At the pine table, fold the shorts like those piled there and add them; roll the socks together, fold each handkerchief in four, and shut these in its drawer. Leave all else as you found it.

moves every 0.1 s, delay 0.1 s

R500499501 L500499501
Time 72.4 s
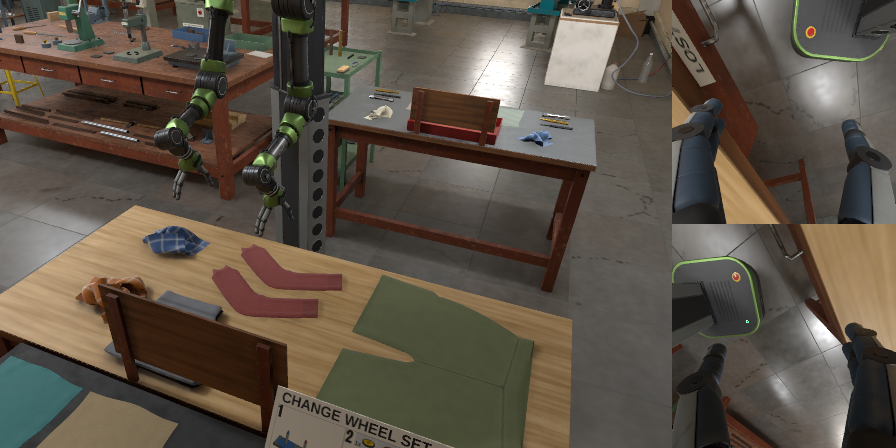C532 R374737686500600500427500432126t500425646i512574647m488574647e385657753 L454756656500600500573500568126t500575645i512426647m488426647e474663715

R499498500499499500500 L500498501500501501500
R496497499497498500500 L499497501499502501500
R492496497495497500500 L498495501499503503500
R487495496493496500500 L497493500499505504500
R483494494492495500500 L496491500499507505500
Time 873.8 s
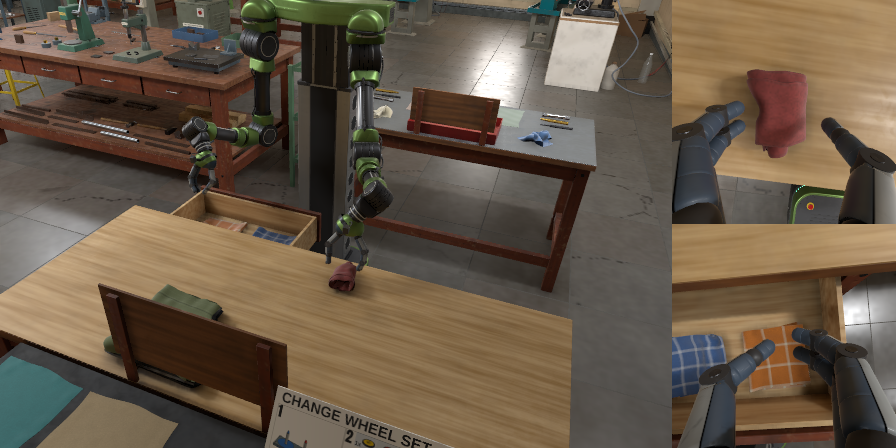C532 R378742694483590459407499537018t500481645i512517646m488517647e428718783 L516743579488590458405501531086t500552646i512449646m488449646e535696683

L499522500
L499518500
L499513501
L500507501
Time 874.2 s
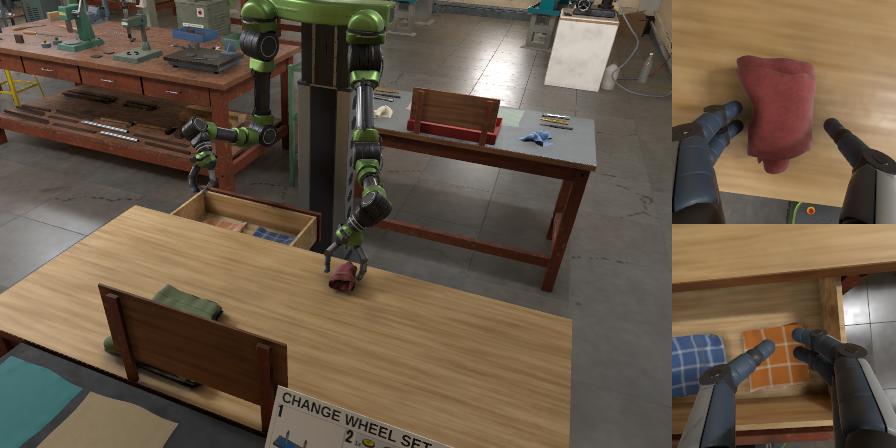C532 R378742694483590459407499537018t500481645i512517646m488517647e428718783 L516751579488590458405501531090t500554645i512447647m488447647e535696683

hold
hold
hold
Lt500495500i500504500m500504500
Lt500488500i500512500m500512500
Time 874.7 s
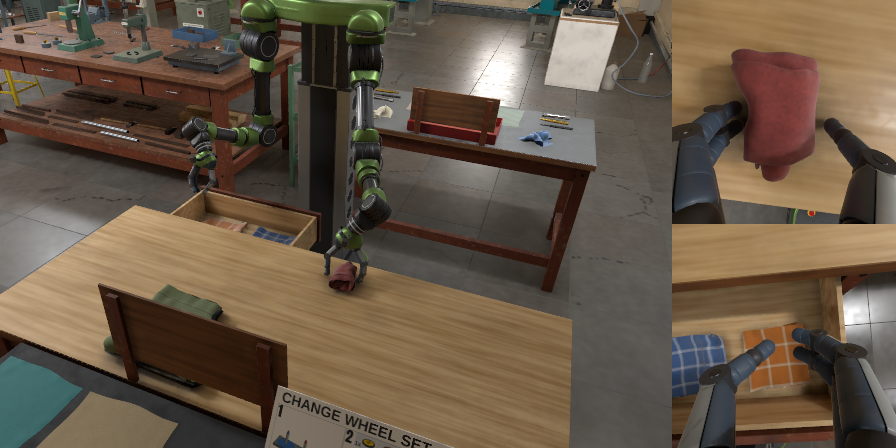C532 R378742694483590459407499537018t500481645i512517646m488517647e428718783 L516752579488590458405501531090t500554645i512447647m488447647e535696683

Lt500488500i500512500m500512500
Lt500488500i500512500m500512500
Lt500488500i500512500m500512500
Lt500488500i500512500m500512500
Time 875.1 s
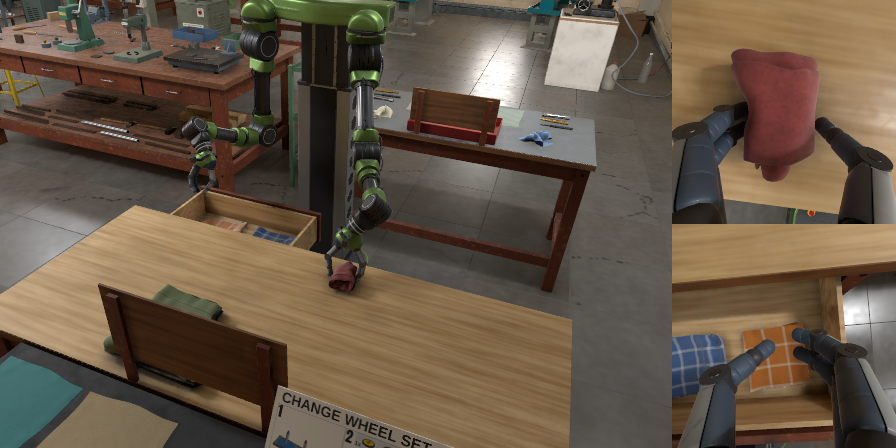C532 R378742694483590459407499537018t500481645i512517646m488517647e428718783 L516752579488590458405501531063t500540645i512460647m488460647e535696683

Lt500488500i500512500m500512500
Lt500488500i500512500m500512500
Lt500488500i500512500m500512500
Lt500498500i500501500m500502500
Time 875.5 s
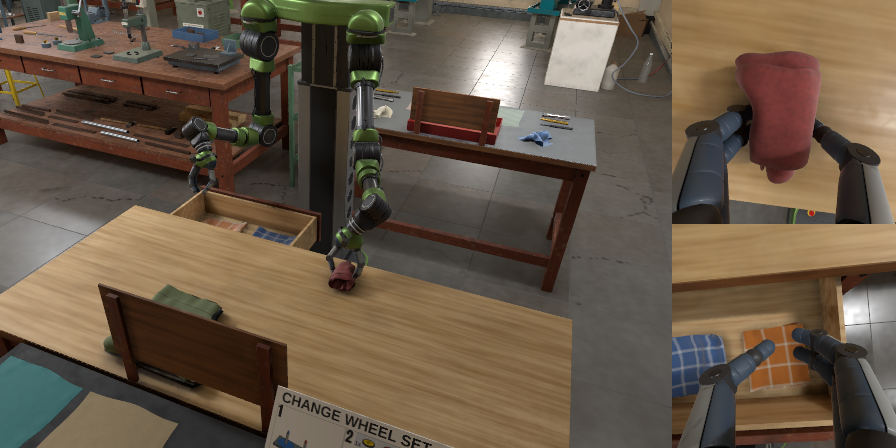C532 R378742694483590459407499537018t500481645i512517646m488517647e428718783 L516752579488590458405501531035t500526646i512474647m488473647e535696683

Lt500495499i500504499m500505499
Lt500491497i500508498m500508498
Lt500488496i500510497m500510497
Lt500491497i500508498m500508498
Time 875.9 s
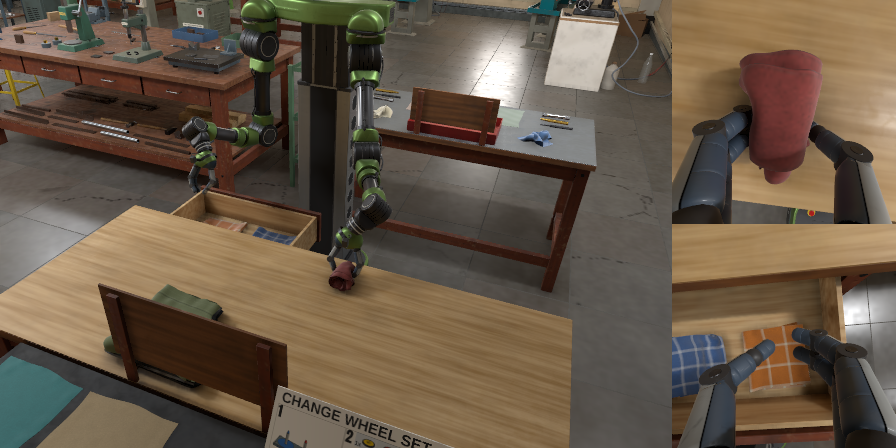C532 R378742694483590459407499537018t500481645i512517646m488517647e428718783 L516752579488590458405501531022t500519644i512480646m488479646e535696683

Li500506499m500506499
Lt500496499
Lt500495499
Li500505499m500504499
Lm500505499
Lt500495499
Li500505499
hold
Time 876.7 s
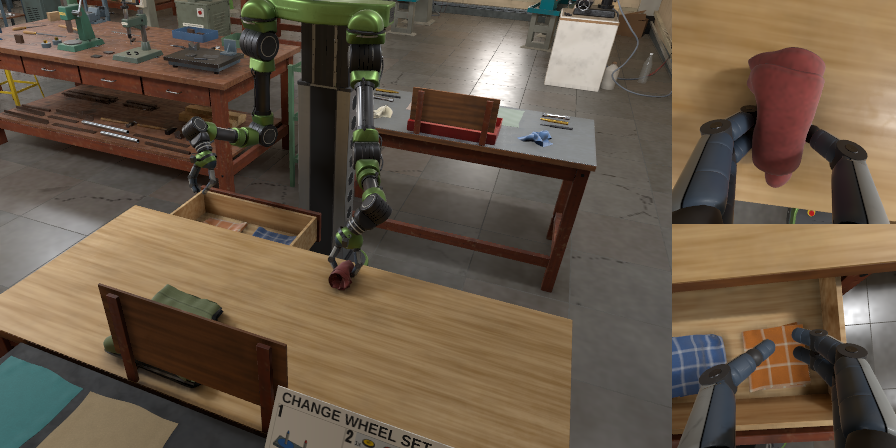C532 R378742694483590459407499537018t500481645i512517646m488517647e428718783 L516752579488590458405501531014t500515644i512484646m488484646e535696683

hold
Lt500496499i500504499m500504499
Lt500497499i500503499m500503499
Lm500502499
Lt500498500i500502500m500502500
Lt500499500m500502500
hold
hold
Lt500499500i500502499m500501499
Li500501499
Lt500500501i500501500m500501500
Lm500501500
Lt500499500
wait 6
Lt500496499i500503499m500504499
Lt500493497i500506498m500506498
Lt500490496i500508497m500508497
hold
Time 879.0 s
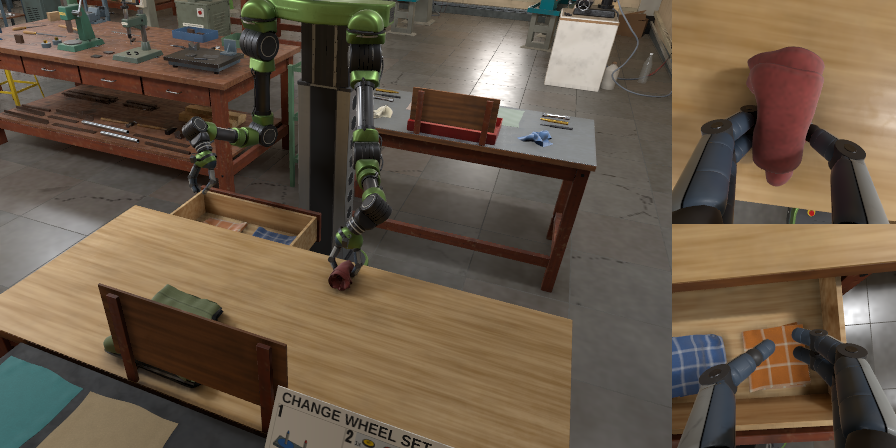C532 R378742694483590459407499537018t500481645i512517646m488517647e428718783 L516752579488590458405501531012t500514644i512484646m488484646e535696683

Lm500507498
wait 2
L500497501
L499494501
L499491501
L498488501
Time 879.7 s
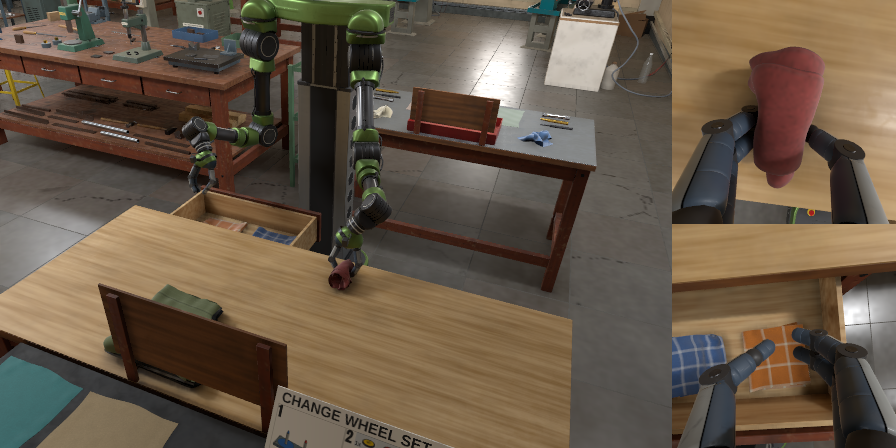C532 R378742694483590459407499537018t500481645i512517646m488517647e428718783 L515751579488590458405501531011t500514644i512485646m488486646e535696683

L498485502
L497484502
L497483502
L496483502
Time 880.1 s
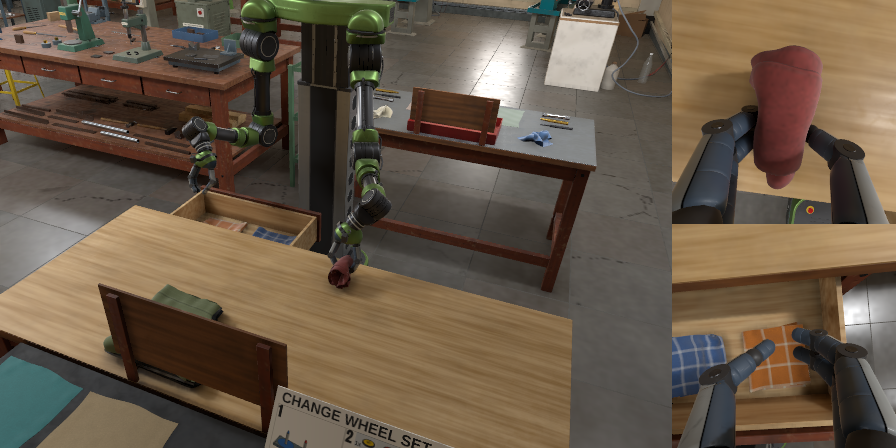C532 R378742694483590459407499537018t500481645i512517646m488517647e428718783 L515747579488590458405502531011t500513644i512485646m488486645e535697684

L496483503
L496483503
L495483504
L495484504
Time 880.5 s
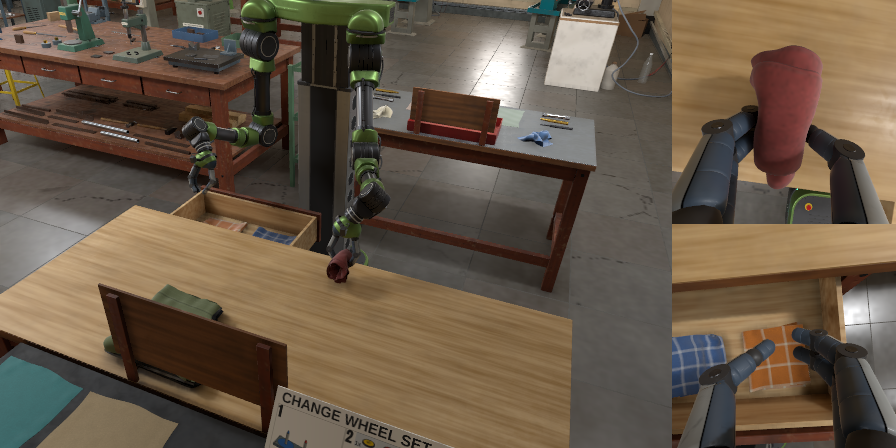C532 R378742694483590459407499537018t500481645i512517646m488517647e428718783 L513741580488590458405502531011t500513644i512485646m488486645e534697684

L494484505
L494484505
L494485505
L494486505
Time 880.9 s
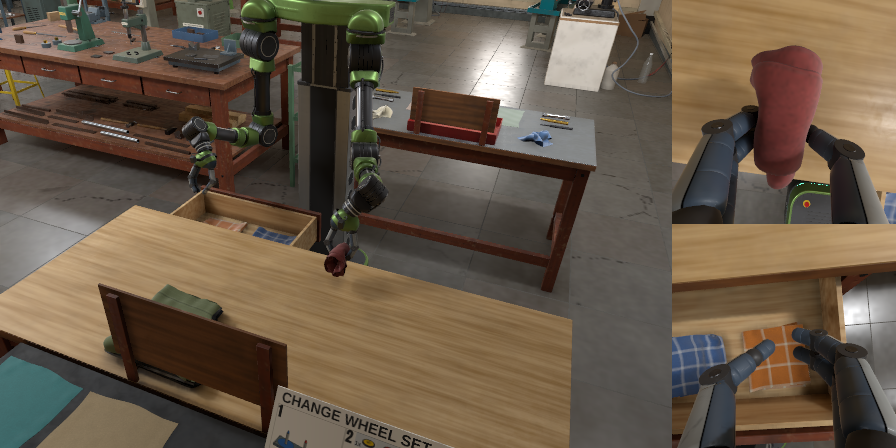C532 R378742694483590459407499537018t500481645i512517646m488517647e428718783 L511736581488590458405502531011t500513644i512485646m488486645e533698685

L494487505
L495490504
L496492503
L497495503
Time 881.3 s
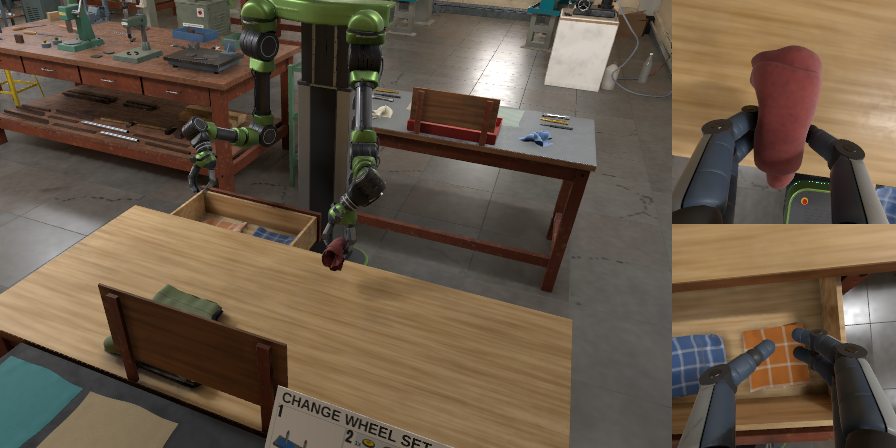C532 R378742694483590459407499537018t500481645i512517646m488517647e428718783 L509732582488590458405502531011t500513644i512485646m488486645e532698685

hold
hold
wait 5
L498498503
L496498505
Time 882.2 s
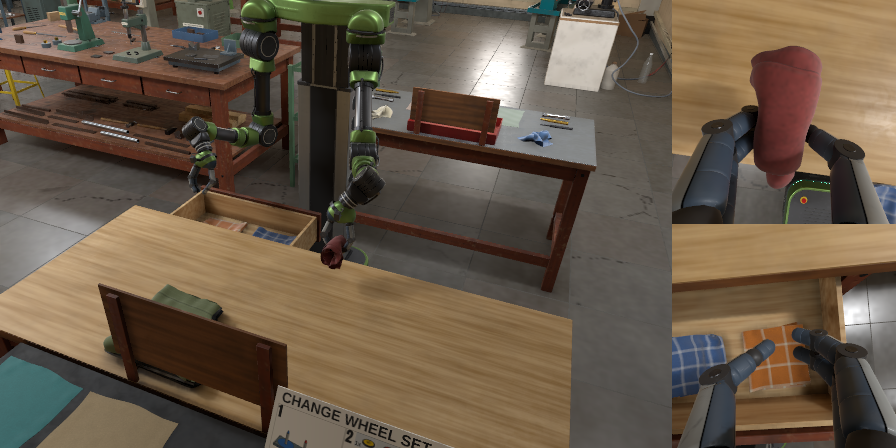C532 R378742694483590459407499537018t500481645i512517646m488517647e428718783 L509731583488590458405501531011t500513644i512485646m488486645e532698685

L493499507
L491499509
L489499511
L487499512
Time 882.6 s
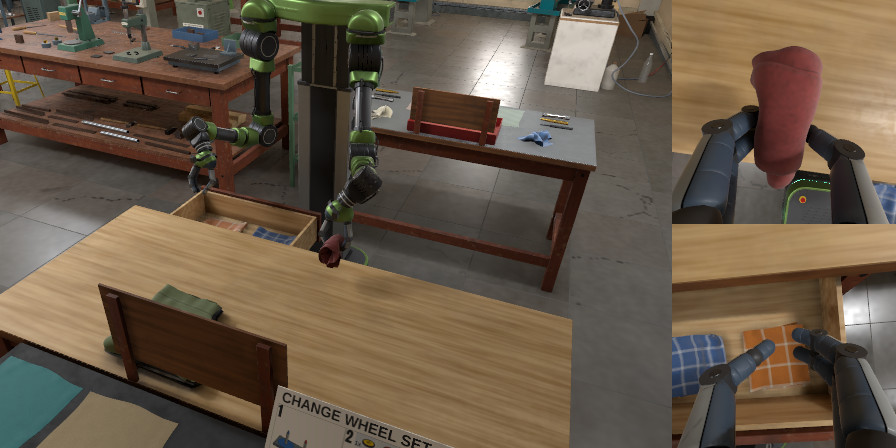C532 R378742694483590459407499537018t500481645i512517646m488517647e428718783 L506731585488590458405502531011t500513644i512485646m488486645e531700688

L484500515499501500500
L482499516
L481499519
L479499520
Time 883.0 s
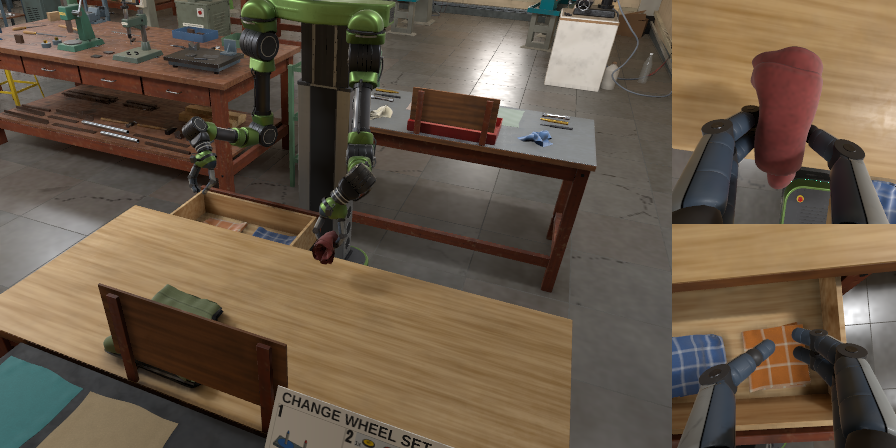C532 R378742694483590459407499537018t500481645i512517646m488517647e428718783 L501731590488590458405502531011t500513644i512485646m488486645e529703692

L476499522500501501500
L474499524499501501500
L472499527
L471499528
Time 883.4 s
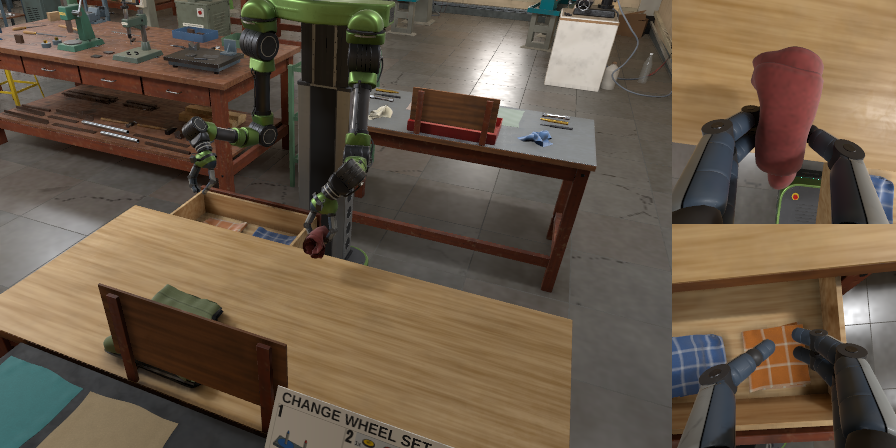C532 R378742694483590459407499537018t500481645i512517646m488517647e428718783 L493731597487589457405501532011t500513644i512485646m488486645e526707699

L471500529
L470500530499501501500
L471500530
L471500530
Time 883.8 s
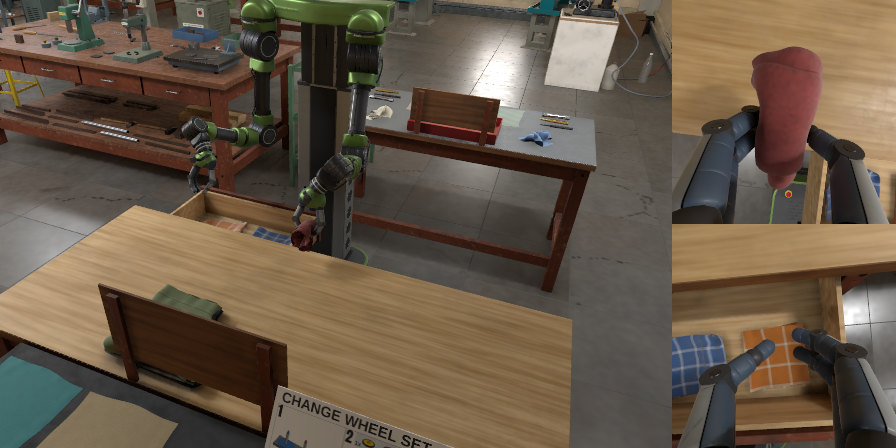C532 R378742694483590459407499537018t500481645i512517646m488517647e428718783 L482731607486589456405501533011t500513644i512485646m488486645e524710707

L471500530
L470499530499501501500
L471499530
L471500530
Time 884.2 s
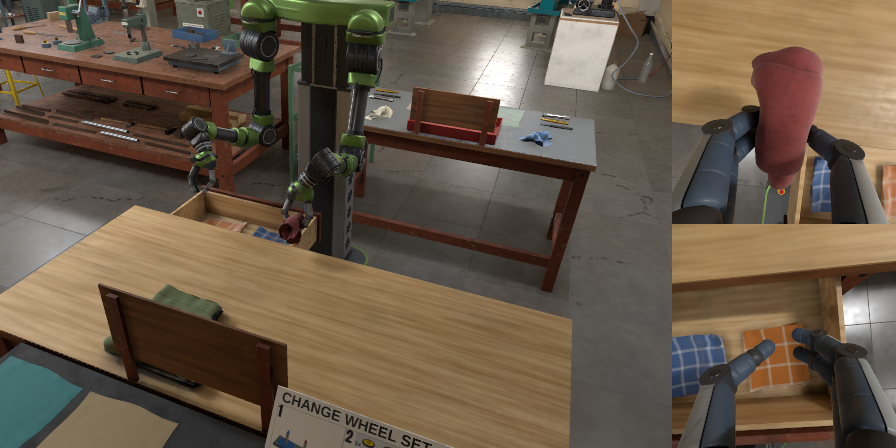C532 R378742694483590459407499537018t500481645i512517646m488517647e428718783 L472731618485588455406501533011t500513644i512485646m488486645e522713714

L472500530499500500500
L472500531499501500500
L472500532498501501500
L473502532
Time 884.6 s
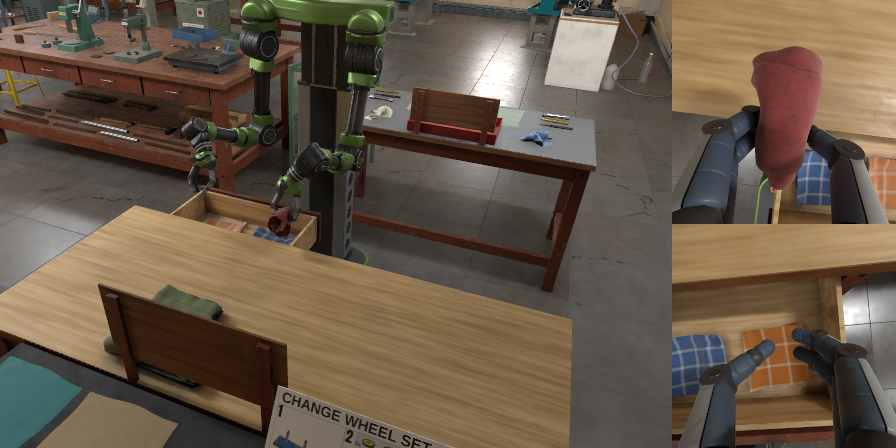C532 R378742694483590459407499537018t500481645i512517646m488517647e428718783 L462731628485588455406502534011t500513644i512485646m488486645e521715721

L473502532
L473503531
L473503531499501501500
L474505532
